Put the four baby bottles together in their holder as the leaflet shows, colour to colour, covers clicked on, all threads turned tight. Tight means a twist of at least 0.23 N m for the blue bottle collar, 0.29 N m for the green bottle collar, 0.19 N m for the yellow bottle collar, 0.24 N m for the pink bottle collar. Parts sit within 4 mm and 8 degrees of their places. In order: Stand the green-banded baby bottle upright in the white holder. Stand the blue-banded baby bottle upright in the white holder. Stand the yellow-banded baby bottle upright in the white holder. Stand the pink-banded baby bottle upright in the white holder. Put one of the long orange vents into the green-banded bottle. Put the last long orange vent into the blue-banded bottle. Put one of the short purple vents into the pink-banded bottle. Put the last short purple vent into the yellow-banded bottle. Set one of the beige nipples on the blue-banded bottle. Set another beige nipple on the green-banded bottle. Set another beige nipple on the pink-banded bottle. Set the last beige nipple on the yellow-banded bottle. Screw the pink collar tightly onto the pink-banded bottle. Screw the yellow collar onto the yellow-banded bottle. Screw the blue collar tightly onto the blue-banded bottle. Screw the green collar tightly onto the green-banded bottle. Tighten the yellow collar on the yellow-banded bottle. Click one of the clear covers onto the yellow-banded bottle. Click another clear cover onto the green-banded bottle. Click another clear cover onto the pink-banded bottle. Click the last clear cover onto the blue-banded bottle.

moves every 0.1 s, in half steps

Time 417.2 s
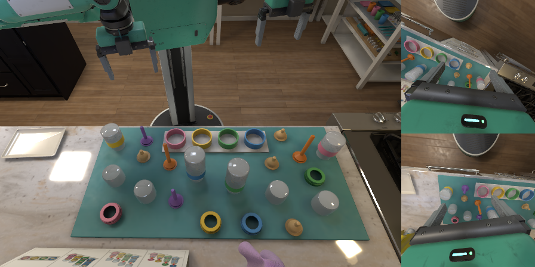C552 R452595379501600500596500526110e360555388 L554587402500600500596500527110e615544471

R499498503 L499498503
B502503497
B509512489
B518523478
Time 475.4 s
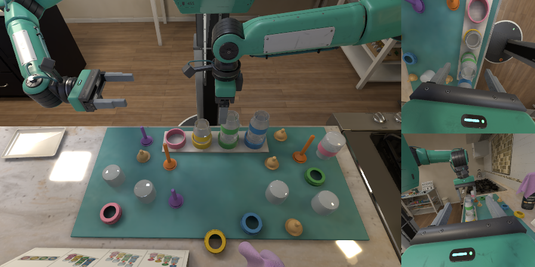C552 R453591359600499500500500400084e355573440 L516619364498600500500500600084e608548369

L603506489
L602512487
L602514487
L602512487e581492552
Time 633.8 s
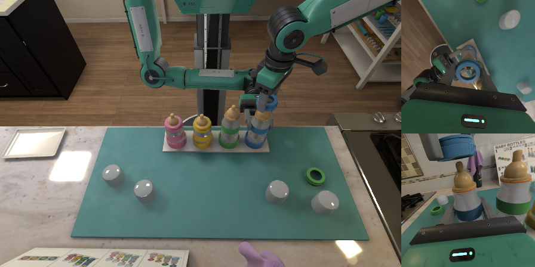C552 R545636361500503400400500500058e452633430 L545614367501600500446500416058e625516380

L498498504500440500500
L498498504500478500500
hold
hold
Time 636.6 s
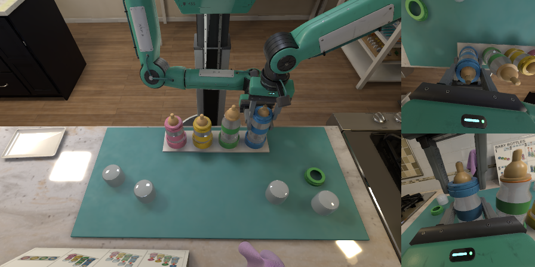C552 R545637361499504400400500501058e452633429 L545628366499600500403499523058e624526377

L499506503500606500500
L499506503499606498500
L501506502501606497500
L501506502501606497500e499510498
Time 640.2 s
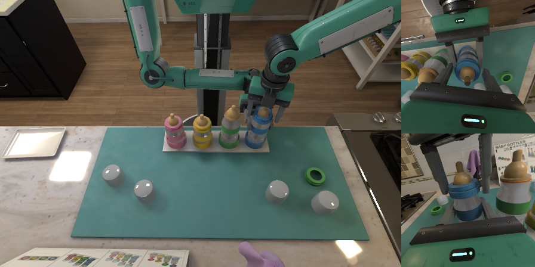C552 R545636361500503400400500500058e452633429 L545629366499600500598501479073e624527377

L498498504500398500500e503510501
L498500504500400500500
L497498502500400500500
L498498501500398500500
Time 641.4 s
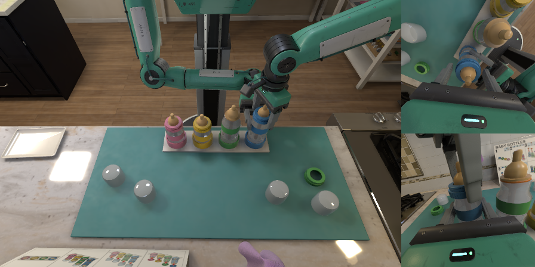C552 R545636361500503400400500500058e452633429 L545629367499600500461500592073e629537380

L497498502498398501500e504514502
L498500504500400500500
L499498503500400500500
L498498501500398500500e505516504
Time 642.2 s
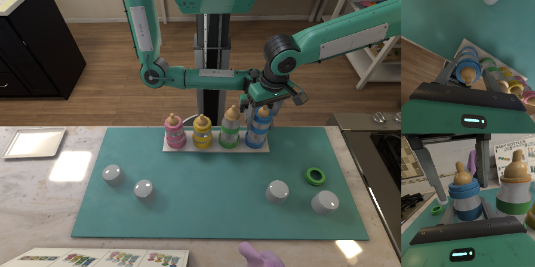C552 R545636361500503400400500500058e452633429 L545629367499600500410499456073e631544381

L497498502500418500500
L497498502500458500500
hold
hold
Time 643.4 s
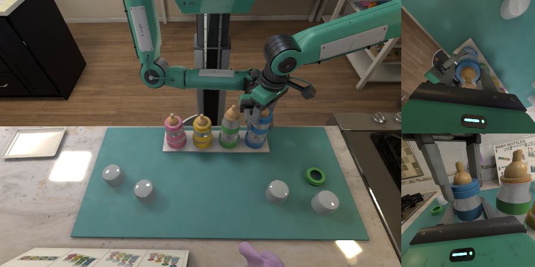C552 R545637361500503400400500500058e452633429 L545629367499600500426499432058e632546382

L497502502499532498500
L498502501500560500500e495490496
L498502501500586500500
L498502501500600500500e494484494
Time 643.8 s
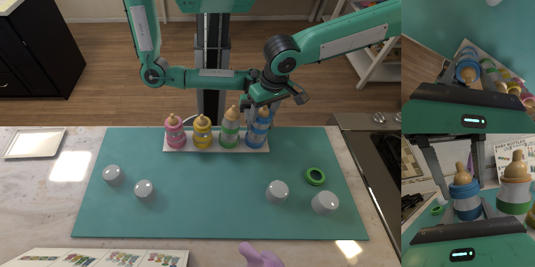C552 R545637361499504400400500501058e452632429 L545629367499600500405499469058e631544381

L499502503500604500500
L498502501500600500500e494484494
L498502501499600498500
L498502501499602498500e490482492
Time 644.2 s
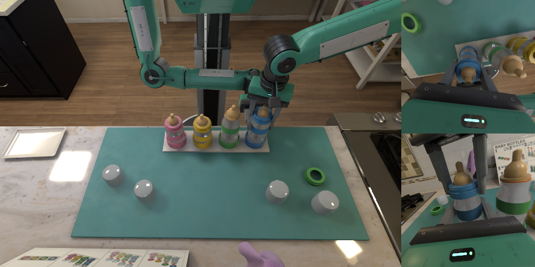C552 R545637361499504400400500501058e452633429 L545629367499600500410499543058e630540380

L499502503500602500500
L498500501500602500500e492484496
L498500501499602498500
L498500501499602498500e488484493
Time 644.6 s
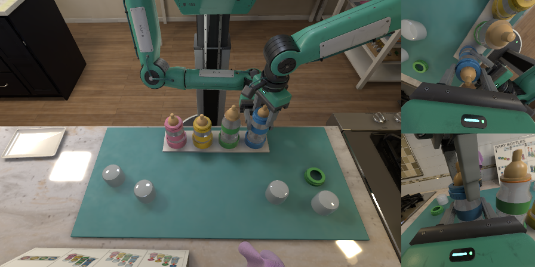C552 R545637361499503400400500501058e452634429 L545629367499600500465500594058e629537379

L498500501499602498500
L499500503499600498500e488482493
L499500503499600498500
L498500501499602498500
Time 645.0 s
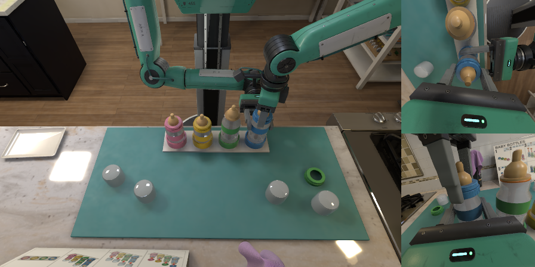C552 R545637361499503400400500501058e452633429 L545629367499600500539501592058e627533379

R498500501500500500500 L498500501499602498500e489486495
L498500501500602500500
L499498503499602498500e489482495
L499498503499602498500
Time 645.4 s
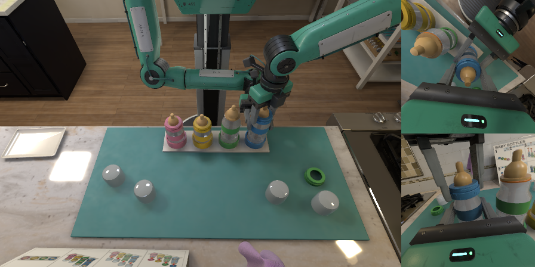C552 R545636361499503400400500501058e453633429 L545629367499600500592501539058e625530378

L498498501501602497500
L499498503501602497500e489484495
L499498503499604498500
L499498503499606498500
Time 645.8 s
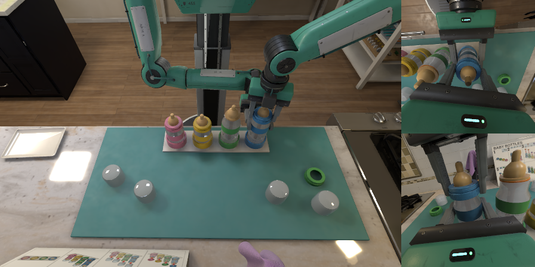C552 R544637361496503400400500504059e454633429 L545629366499600499595501468059e624527377

L501498502501608497500e487480495
L502498503501606497505
L501500502499602496504
L503500501498568497500
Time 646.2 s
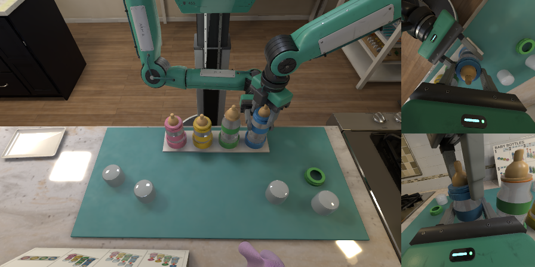C552 R545637361498503400400499502059e453632429 L544629367498600500547501412059e622524377

R496498505 L504500502498530497500
hold
hold
hold
hold
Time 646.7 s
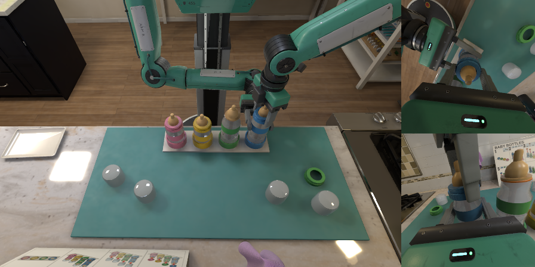C552 R545637361498503400400499502059e453632429 L545629367498600500536500407058e622523376

L502498499501502497516
hold
hold
hold
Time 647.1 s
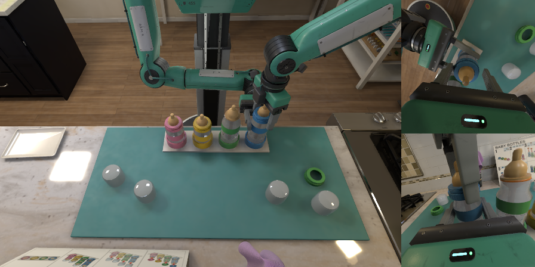C552 R545637361500503400400500500059e452632429 L545629366499600500535500406074e622523376

L498498504498482501500
L498498504498444501500e501508502
L498500504500416500500
L497498502500406500500
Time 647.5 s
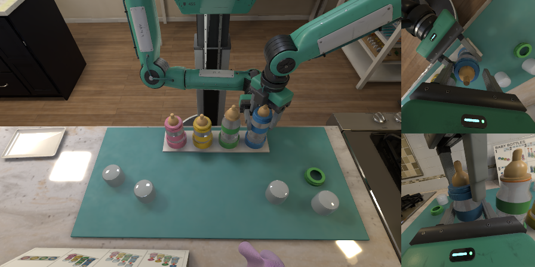C552 R545637361499503400400500501059e452633429 L545629367499600500566500425074e623524377

L497498502500404500500e504512499
L498498504500404500500
R499498503500500500518 L499498503500404500500
L498500501500406500500e507516503
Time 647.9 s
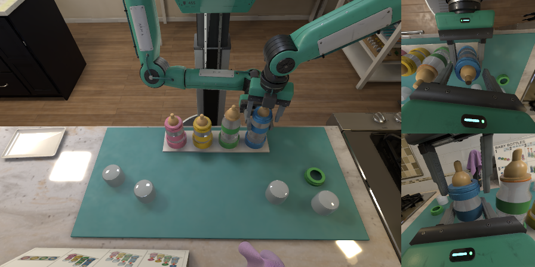C552 R545637361499503400400500501059e452632429 L545629367500600500599500487074e624527377

L497498502500406500500
L497498502498406501500
R497496509 L497498502498404501500e507514503
R497498531 L499498503500404500500
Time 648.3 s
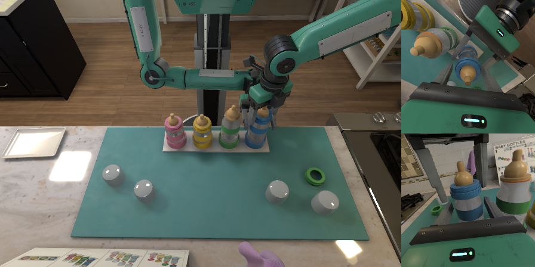C552 R545637362499503400400500501077e452633429 L545629366499600499583501556074e626530378

R497498553 L499498503500404500500
R497498572 L498498504500404500500e504514502
R484496569 L498498504500406500500
R459498547e460502520 L497500502500406500500
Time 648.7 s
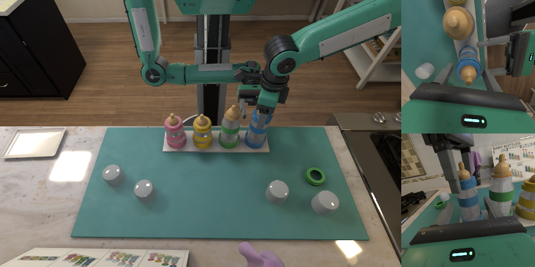C552 R543637375500503400400500500077e450636436 L545629367500600500526500597074e627533379

R434498520 L497490502500424500500
R414500505 L496470501500460500500
R413500500 L497446502
R432498500 L499420503497498499500
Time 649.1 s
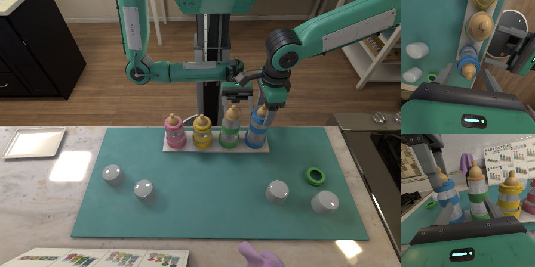C552 R527637377500503400400500500077e434635438 L545623366499600500491500600074e629532380

R458498502 L504410499500496500500e519448518
R482498502 L513414491500490500500e519450521
L524436482500482500500
L531470474500472500500
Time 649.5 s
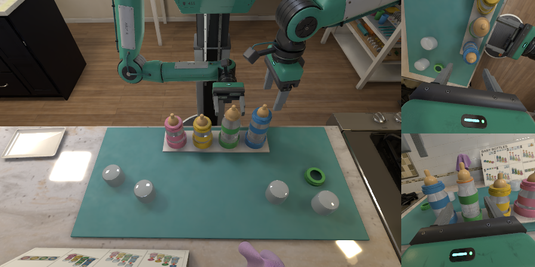C552 R521637377500503400400500500077e429634438 L548606364499600499483501599074e634522385

L536506468502466499504
L540530466502464499500
L540544466499464498500
L540554466499464498500
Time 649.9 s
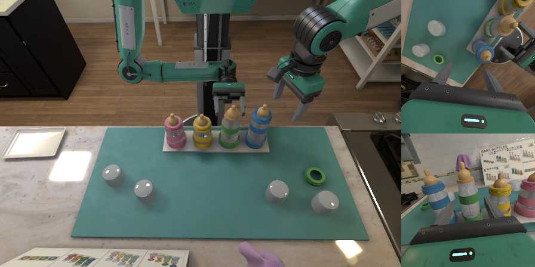C552 R522637376499503400400500501077e429634438 L557611357500600500457500590078e638526388

L539556464498464501500
L540558463498464501500e508526504
L541558465499464498500
L541558465499464498500
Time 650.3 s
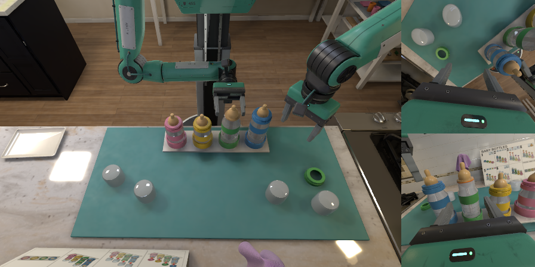C552 R522637376499503400400500501077e429634438 L567624349500600500434500575078e641532390

L539558464497464499500
L540558466498464501500
L540556466500464500500
L540558463499464498500
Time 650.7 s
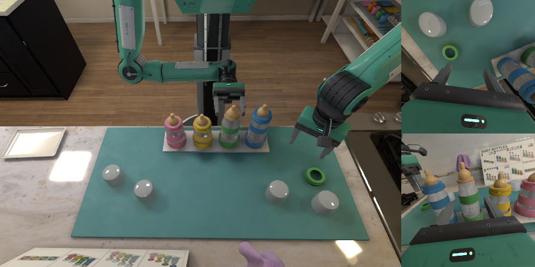C552 R522637376499503400400500501077e429634438 L576638341500600500416500555078e642539390

L537556465497466499500
L536554468497466499500e490526492
L533548470500470500500
L523534477500478500500
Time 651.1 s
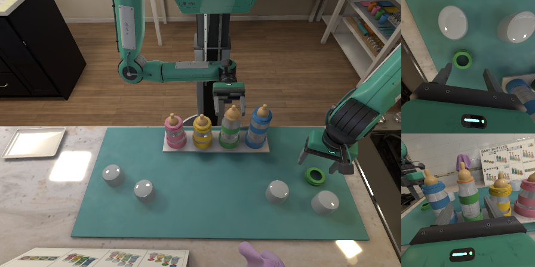C552 R522637376499503400400500501077e429634438 L585650334500600500405500532078e640545389

L514520488497486499500
L505506497497494499500
L501500502
hold
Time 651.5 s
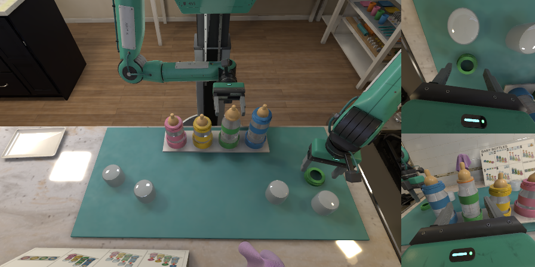C552 R522637376499503400400500501077e429634438 L587653332500600499403500526078e640547389

hold
hold
R498498487 L501512502
R497498471 L502526503
R497498459e502492470 L502534503
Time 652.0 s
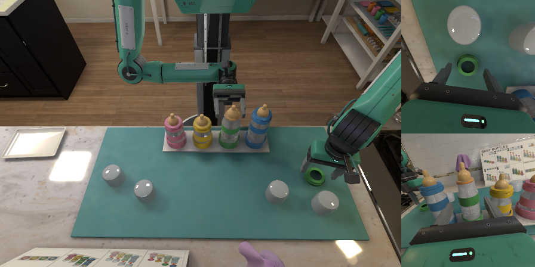C552 R522636374499503400400500501077e429634436 L588655332500600499403500526078e639549389

R497500456 L500530500
R497500459 L498524501
R496498469 L497516502500500500472
R497498478
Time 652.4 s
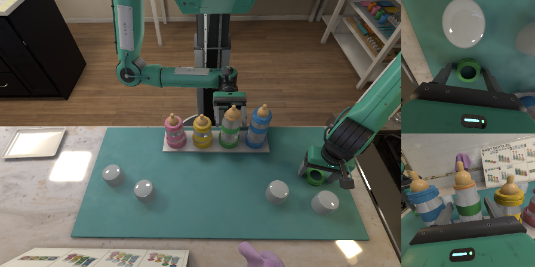C552 R521637364499503400400500501077e429632431 L588662332500600500403500526074e638552388

R499498484
hold
R497498499
R497498502500500500474
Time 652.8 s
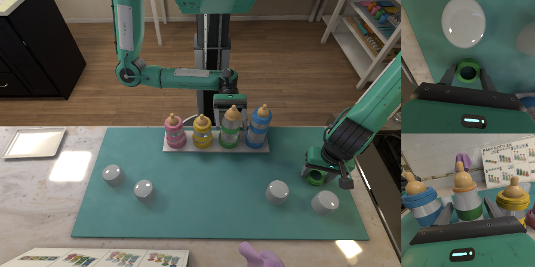C552 R522637362499503400400500501077e429632430 L588662332500600500403500526057e638552388

L499498503500500500490
hold
hold
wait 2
L497494502
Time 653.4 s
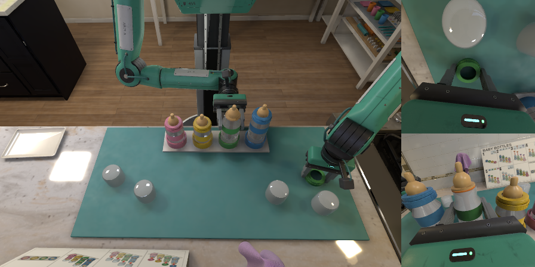C552 R521636362499503400400500501059e429632430 L588662332500600500403500526057e638552388

L495478503500498500500
L492458506500496500500
L478440515500486500500
L461430524500476500500e504464499
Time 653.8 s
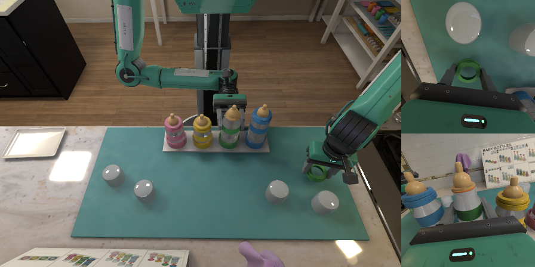C552 R521636362499503400400500501059e429632430 L587656333500600500403500523057e640548389

L448432530500468500500
L443438533502466499500
L441440537502464499500
L440438536500464500500
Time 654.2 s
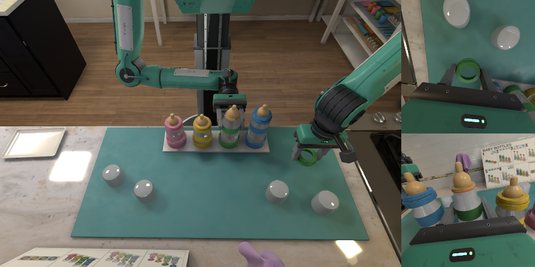C552 R521636362499503400400500501059e429632430 L574641340500600500400500496057e639542388

L440440536500464500500
L441440535500464500500
L440440536500464500500e479472483
L442440536502464499500e475468481
